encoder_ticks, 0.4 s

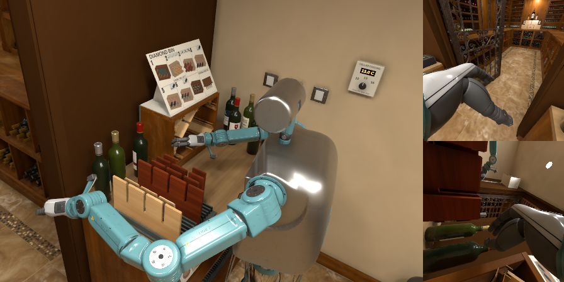R joints 26 59 -40 108 26 11 -15, 546 -218 225, 91 21 -36, 5 81 59, 18, tips 15 30 125, 21 63 126, 4 63 125. L joints 67 55 -57 81 55 -45 77, 669 360 254, 41 -52 -75, -80 -60 -3, 96, tips 16 9 124, 21 -100 126, 4 -103 126. Torso joints 359. Base. Camera -20 944 1053, 27 -81 -52, -92 -37 10
2339,2724,1590,3273,2343,2171,1880,18,15,30,125,21,63,126,4,63,125,2811,2679,1403,2966,2670,1539,2924,96,16,9,124,21,-100,126,4,-103,126,359,0,0,2048

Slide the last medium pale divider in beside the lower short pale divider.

2719,2695,1269,3346,2422,1927,2002,19,15,30,125,21,64,126,4,63,125,2811,2679,1403,2966,2671,1540,2924,96,15,10,124,21,-102,125,4,-103,126,359,0,0,2048
